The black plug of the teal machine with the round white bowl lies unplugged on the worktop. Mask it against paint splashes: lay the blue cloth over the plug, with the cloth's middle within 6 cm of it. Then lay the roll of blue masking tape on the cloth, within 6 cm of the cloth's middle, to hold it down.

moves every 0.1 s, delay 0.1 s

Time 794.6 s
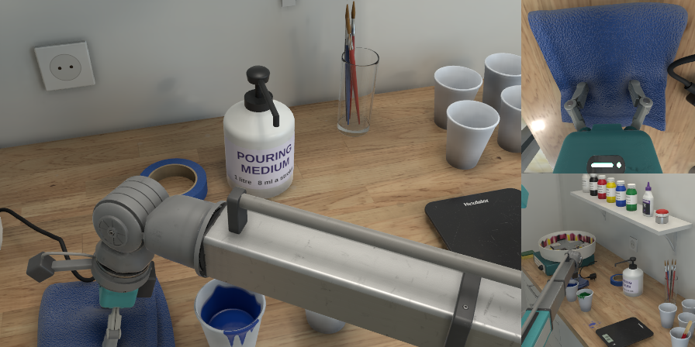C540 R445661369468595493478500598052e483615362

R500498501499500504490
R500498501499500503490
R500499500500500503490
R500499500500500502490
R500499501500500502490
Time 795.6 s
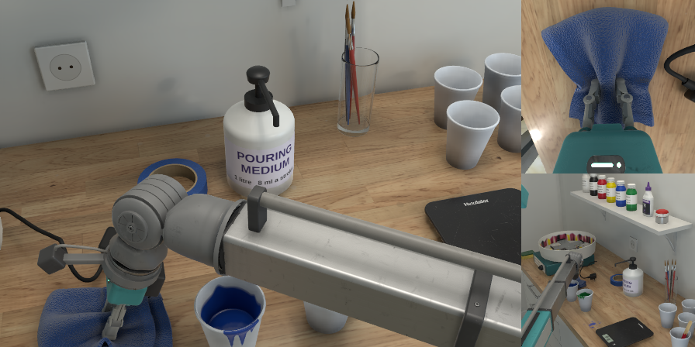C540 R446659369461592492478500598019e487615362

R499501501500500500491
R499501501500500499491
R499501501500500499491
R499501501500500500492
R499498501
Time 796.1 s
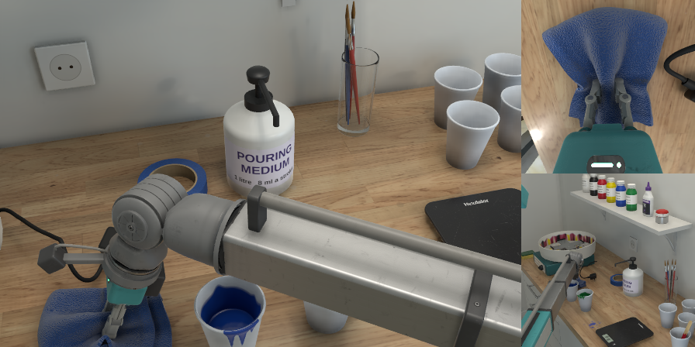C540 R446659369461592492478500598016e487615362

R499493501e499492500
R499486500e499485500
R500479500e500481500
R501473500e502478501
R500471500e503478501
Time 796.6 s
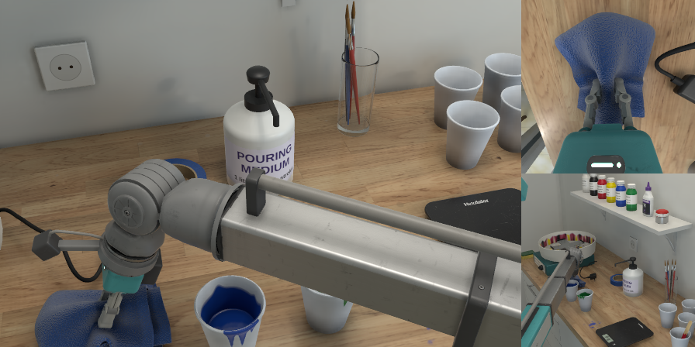C540 R445651369461592492478500598016e487606362

R500471500e502478501
R500473500e500478500
R500473500e500478500
R500473500e500479500
R500473500e500479500
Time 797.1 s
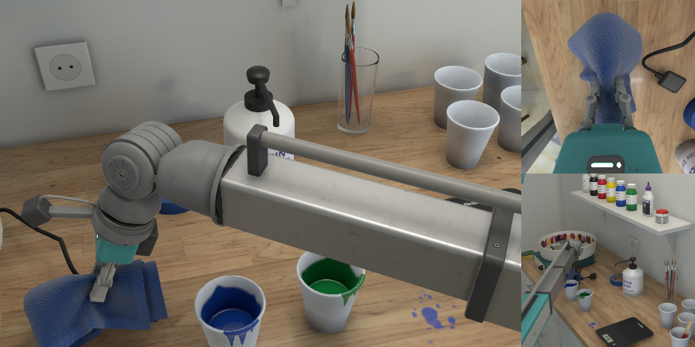C540 R445640369460591491478500598016e487596362

R500473500e500479501
R500473500e500479501
R501474500e500479500
R501478500e498479500
R500484500e497484500
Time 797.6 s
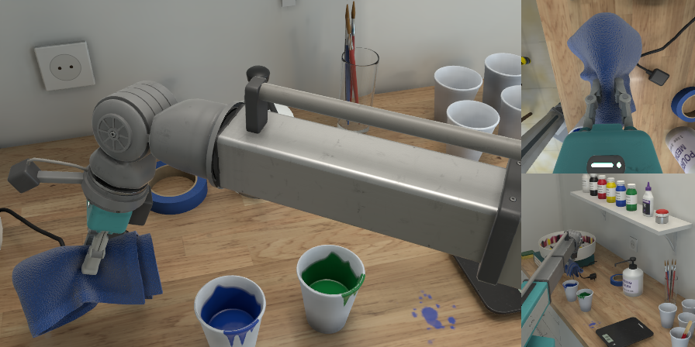C540 R446626369461592492478500598016e487581362

hold
hold
hold
hold
hold
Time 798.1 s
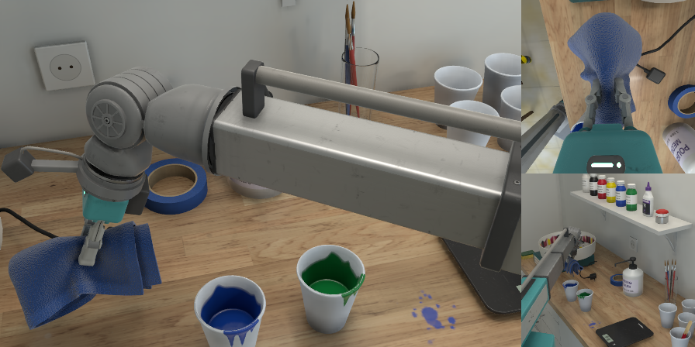C540 R445625369462592492478500598016e487580362

R500500513500505499500
R500500527500511499500
R499500539500516499500
R498500545500520499500
R498499549500523500500
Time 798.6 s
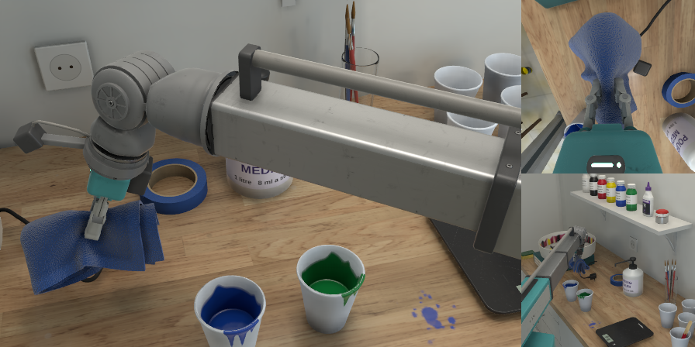C540 R445625385462593500501500600016e485580373

R499499548501522501500
R500499538501518501500
R500499527501513501500
R500499513501507501500
R500500504
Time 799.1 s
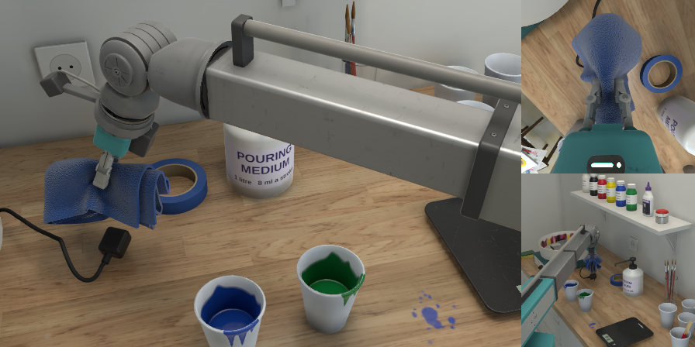C540 R445624403462592511528500596016e484579384

R500500500500501500500
hold
hold
R501500500500501500500
R500506500e500506500
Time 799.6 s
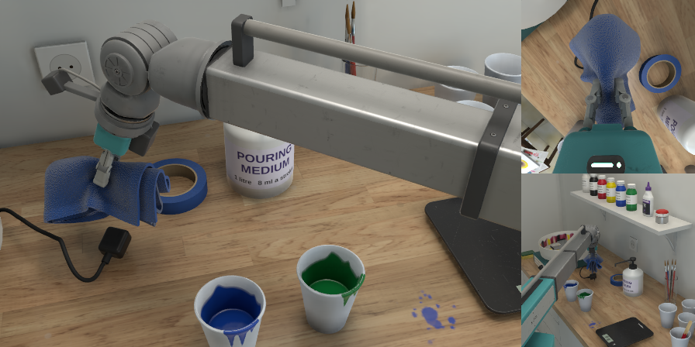C540 R445625403463592511529500596016e484580384

R500514500e500515500
R500522500e499520500
R500527500e498522501
R500528500e497522501
R500528500e498522500
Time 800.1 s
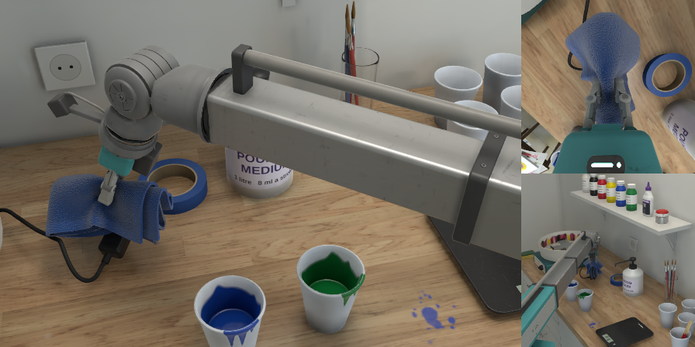C540 R445634403463592511529500596016e484588384

R501527500e500521500
R501524500e501521500
R500519500e503520499
R500510500e501511499
hold
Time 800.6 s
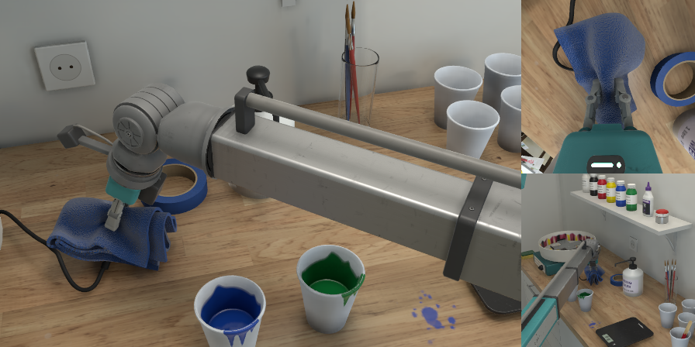C540 R445646403462592511529500596016e484601384

hold
hold
hold
R500500500500500500540
R500500500500500500540
R500500500500501500540
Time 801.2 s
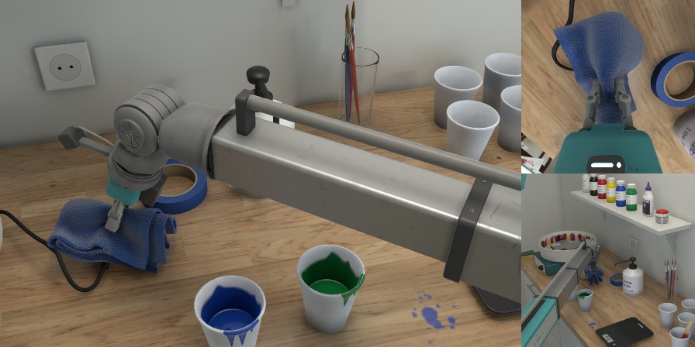C540 R445645403463592511528500596017e484600384

R500500500500501500535
hold
hold
hold
hold
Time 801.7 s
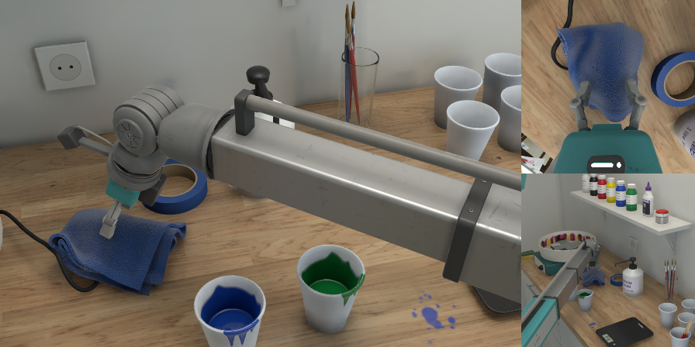C540 R444645403463592511529500596052e484600384

hold
hold
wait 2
R501498500
R501493500e501493500
R500484500e500485500
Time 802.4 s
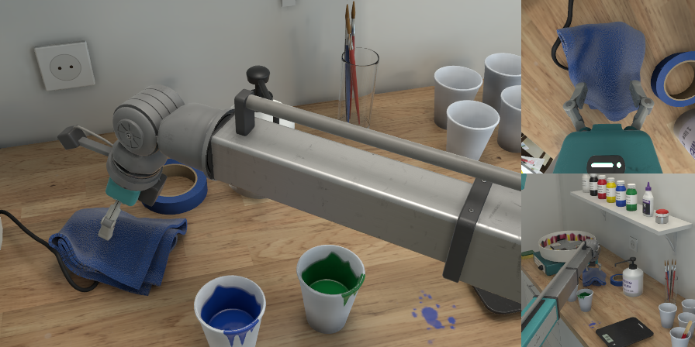C540 R445645403463592511529500596060e484600384

R500477500e501479500
R500473500e502478499
R500474500e502478499
R500478500e499478500
R500485500e499484500
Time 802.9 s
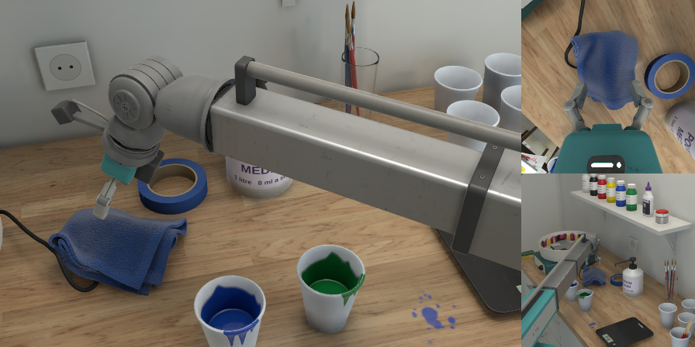C540 R445633403462592511529500596060e484587384

R500494500
hold
hold
hold
R508503513500496494500
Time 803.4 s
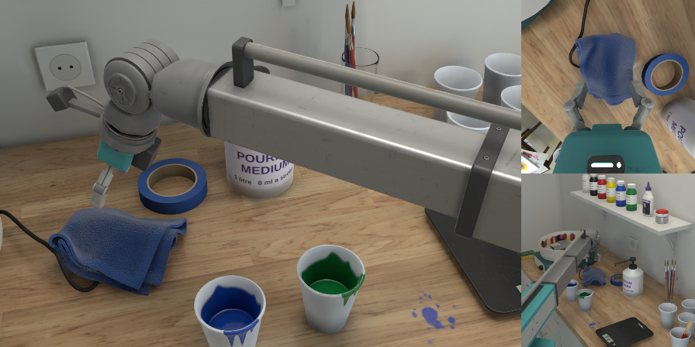C540 R445631403463592511529500596060e484586384

R516507528499492486493
R523509541497488481500
R526508545496486478486
R524505539496487481500
R517502528497491486500
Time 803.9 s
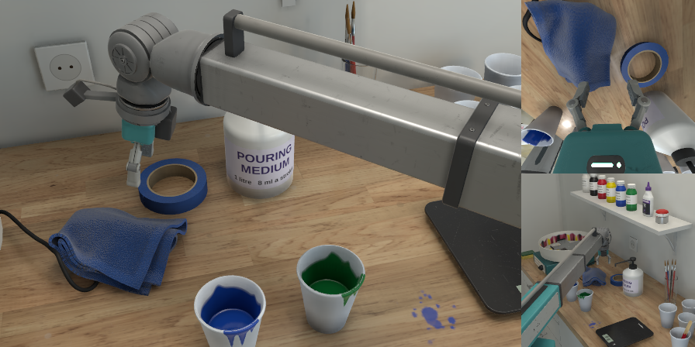C540 R454634418487599504512498599050e481586402

R509500514499495492500
R503499504
hold
hold
hold
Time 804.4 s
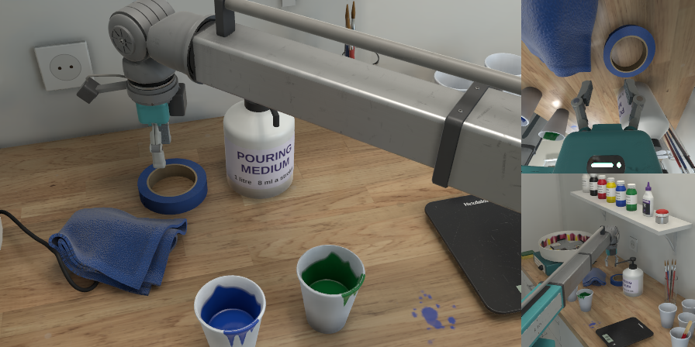C540 R459634426500600500503500600046e479585411

R499504500e499504500
R500511500e499512501
R500519500e500518500
R500525500e500522501
R500529500e499522501
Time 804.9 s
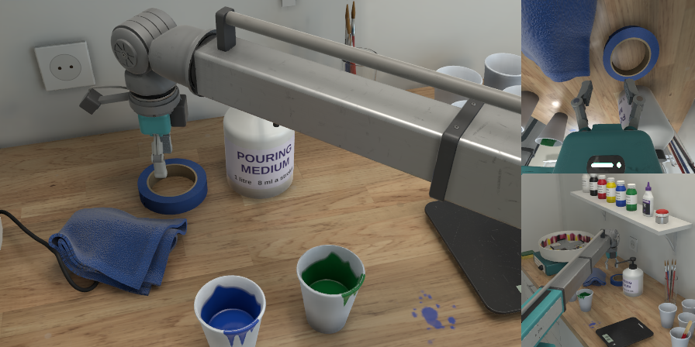C540 R459641426500600500503500600045e479593411

R500528500e500522501
R500527500e500522501
R500528500e500521500
R500528500e500521500
R500526500e500521500
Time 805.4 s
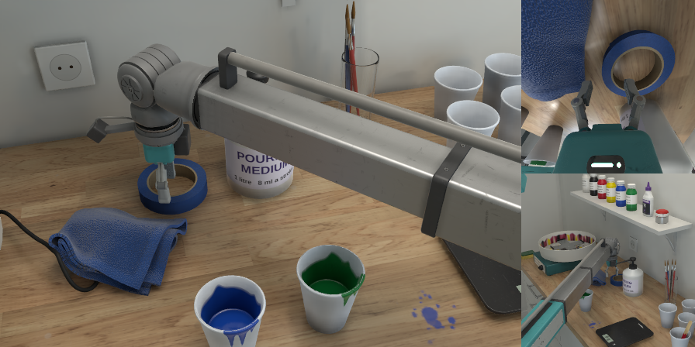C540 R459653426500600500503500600046e479603411

R500522500e500521500
R500514500e500514500
hold
hold
hold
